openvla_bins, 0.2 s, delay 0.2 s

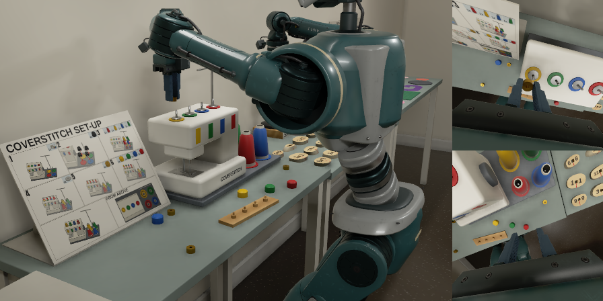R 158 -195 1647, 0 95 30, 67 -22 71, 38. L -152 -155 1471, 0 96 29, 52 -24 82, 21. Base. Camera 599, 0 -96 -30

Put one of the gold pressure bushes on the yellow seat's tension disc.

128 128 128 128 128 128 87 128 131 129 128 128 128 33 128 128 128
